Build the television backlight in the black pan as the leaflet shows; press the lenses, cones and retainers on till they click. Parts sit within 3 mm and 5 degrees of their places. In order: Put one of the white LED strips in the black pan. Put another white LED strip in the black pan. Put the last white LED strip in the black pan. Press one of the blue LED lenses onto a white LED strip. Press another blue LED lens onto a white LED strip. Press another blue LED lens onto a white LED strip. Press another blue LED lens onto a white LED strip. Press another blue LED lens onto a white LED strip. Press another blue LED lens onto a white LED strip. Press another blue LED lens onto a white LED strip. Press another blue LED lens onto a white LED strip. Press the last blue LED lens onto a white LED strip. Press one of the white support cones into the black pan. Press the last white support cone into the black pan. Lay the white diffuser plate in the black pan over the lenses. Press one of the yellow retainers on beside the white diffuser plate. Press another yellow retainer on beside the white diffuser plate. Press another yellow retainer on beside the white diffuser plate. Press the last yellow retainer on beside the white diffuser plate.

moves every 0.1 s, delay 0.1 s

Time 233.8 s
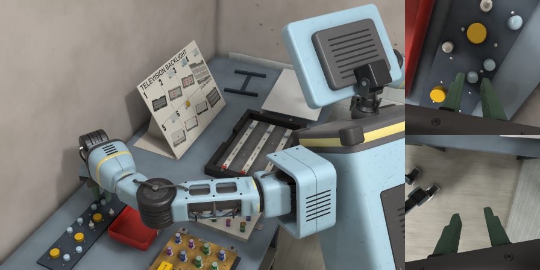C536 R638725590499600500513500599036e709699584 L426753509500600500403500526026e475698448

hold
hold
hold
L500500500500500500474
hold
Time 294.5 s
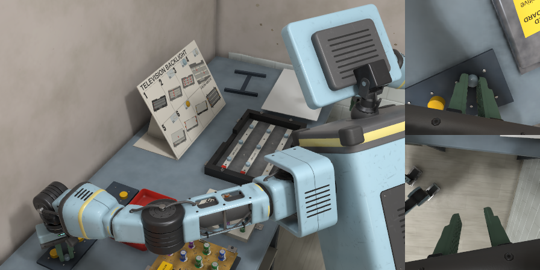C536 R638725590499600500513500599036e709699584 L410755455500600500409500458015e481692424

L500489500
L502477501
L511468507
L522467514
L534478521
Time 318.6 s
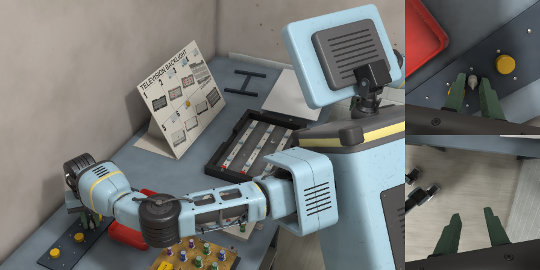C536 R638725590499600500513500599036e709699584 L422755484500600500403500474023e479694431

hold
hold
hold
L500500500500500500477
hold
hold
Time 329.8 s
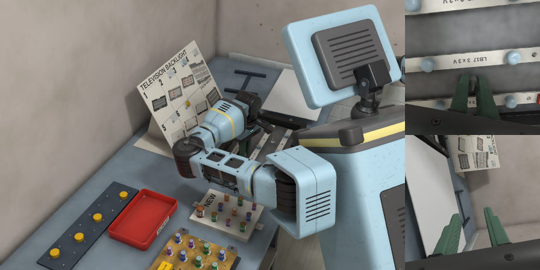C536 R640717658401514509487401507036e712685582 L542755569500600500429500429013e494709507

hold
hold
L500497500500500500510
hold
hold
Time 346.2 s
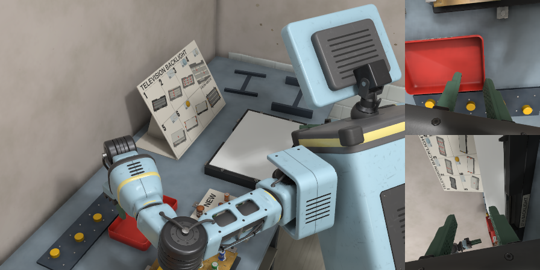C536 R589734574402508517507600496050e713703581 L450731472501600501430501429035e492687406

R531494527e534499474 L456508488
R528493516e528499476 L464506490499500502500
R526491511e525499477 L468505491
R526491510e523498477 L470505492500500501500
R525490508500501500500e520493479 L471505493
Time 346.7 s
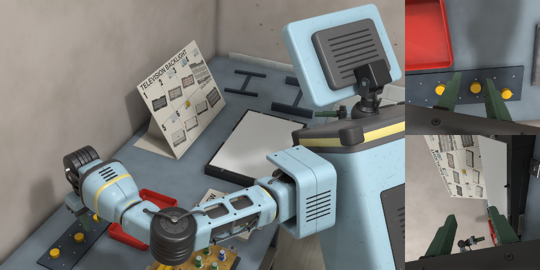C536 R605729587402507516507600496050e731703568 L428735465500600500430500429035e486688415

R525490506 L471505492
R525489505 L471506492
R526488505500500500500 L470507492
R528488504 L469510492
R528487503 L469513492
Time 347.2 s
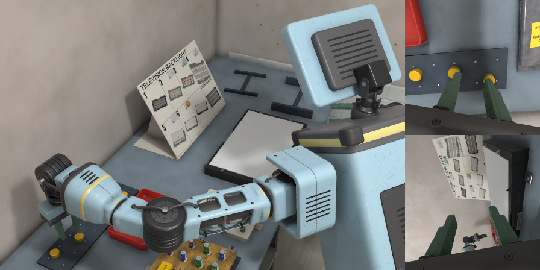C536 R619723590402507517507600496050e742697556 L412738461500600501430501429035e480691426

R525489502 L477517494
R520492501499500500500 L487520496499500501500
R511495500 L494513498
L498504500
R500500500
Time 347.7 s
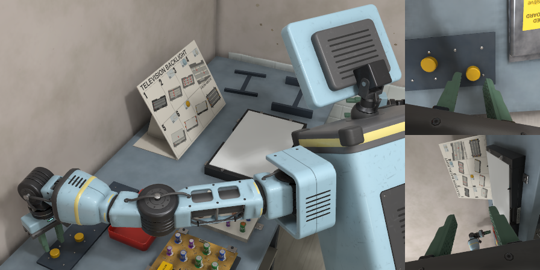C536 R630718591402508517507600495050e748695544 L401746458500600500430500429035e477695439

hold
L500501500
L499507500
L498513501
L498515502
L499514501
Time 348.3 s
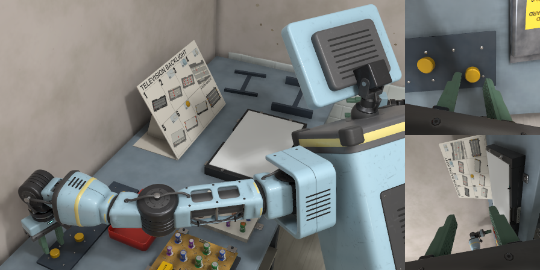C536 R630718591402508516507600495050e748695544 L401749459500600500430500429035e476696440

L500512500
L500510499
L500506500
hold
hold
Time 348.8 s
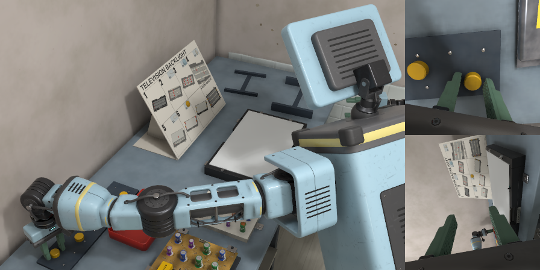C536 R630718591402508516507600495050e748695544 L401755459500600500430500429035e476697441

hold
L500500500500500500465
hold
hold
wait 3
L500493500
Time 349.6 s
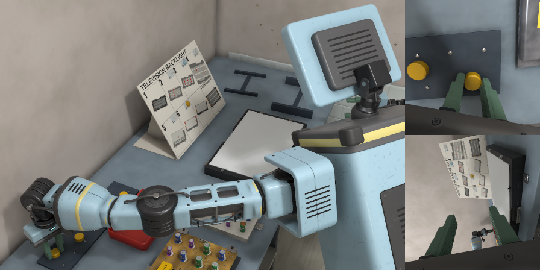C536 R630718591402508516507600495050e748695544 L401755459500600500430500429025e476698441

L500482500
L506471504
L516465510
L525469516
L532483521
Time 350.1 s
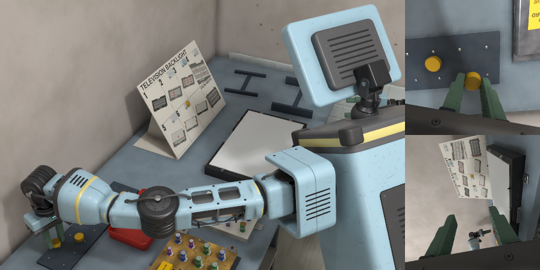C536 R630718591402508516507600495050e748695544 L404744461499600500430499429025e477694436

L538494525
L544499527501500499500
L547501529
L549501530
L548501531
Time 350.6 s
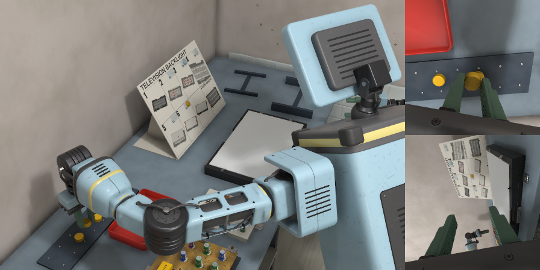C536 R630718591402508516507600495050e748695544 L425739473499600500430499429025e483689421

L548501531e502502495
L548501531
L548501531
L549501531
L549501531
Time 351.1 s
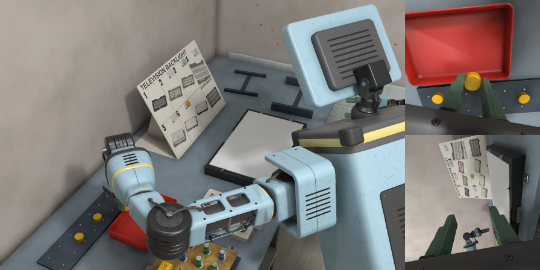C536 R630718591402508516507600495050e748695544 L451739489499600500430499429025e484689418

L548501531
L547500531
L547500531
L547500532500500498500
L546499533
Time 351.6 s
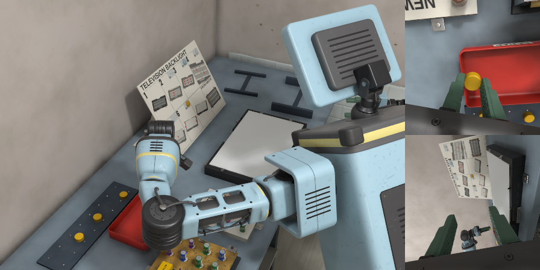C536 R630718591402508516507600495050e748695544 L477739506499600500430499429025e480692428

L545499534e490509542
L544499535
L543498536
L543499536
L542498537
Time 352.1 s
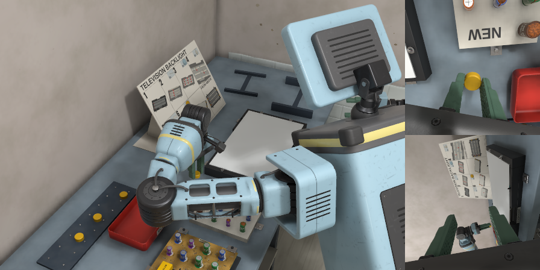C536 R630718591402508516507600495050e748695544 L501739524500600500430500429025e475698452

L538498535
L530498528e508502543
L521498520e507499530
L511499510
hold
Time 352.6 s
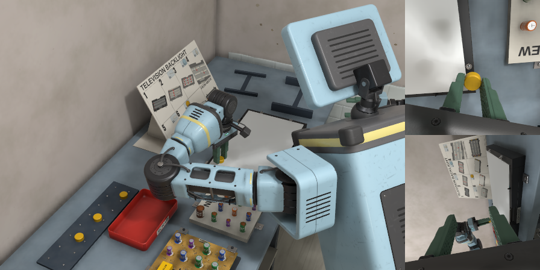C536 R630718591402508516507600495050e748695544 L519737540499600500430500429025e478701477

hold
hold
hold
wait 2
L499501500
hold
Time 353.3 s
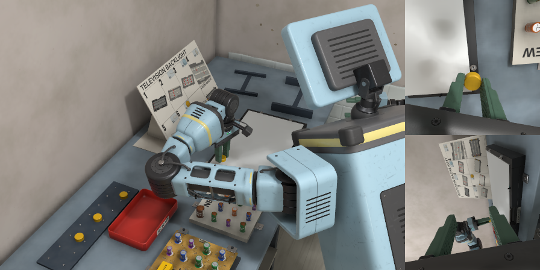C536 R630718591402508516507600495050e748695544 L520737541500600501430500429025e478701478

hold
hold
L502508498
L503516497
L502519498
L501517499
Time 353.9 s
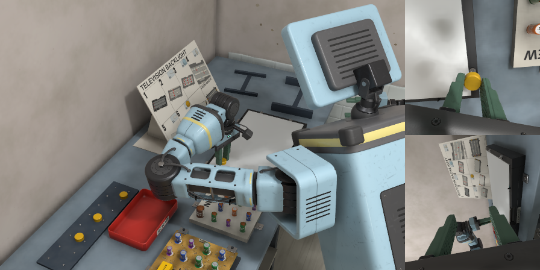C536 R630718591402508516507600495050e748695544 L521741540500600501430500429025e478702477

L500513500
L500511500
L500510500
L500510500
L500513500
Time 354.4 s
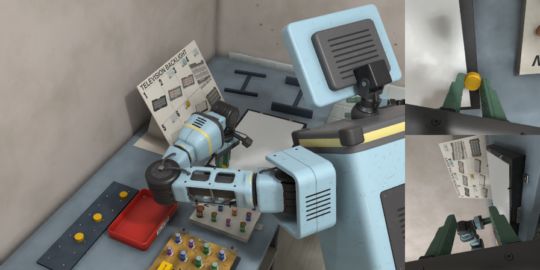C536 R630718591402508516507600495050e748695544 L521747540500600501430500429025e478705476

L500516500499500500500
L500517500
hold
hold
hold
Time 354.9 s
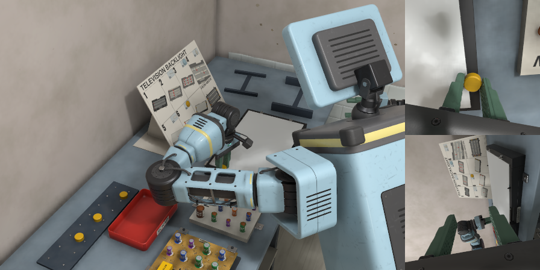C536 R631718591402508516507600495050e748695544 L521748540499600501430500429025e478706476

L500510500
L500505500
L500501500
L501498500
L501497500
hold
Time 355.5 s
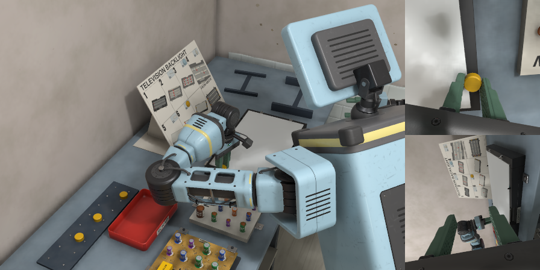C536 R630718591402508516507600495050e748695544 L521748540499600500430500429025e478706476

hold
L501497500500500500510
hold
hold
hold
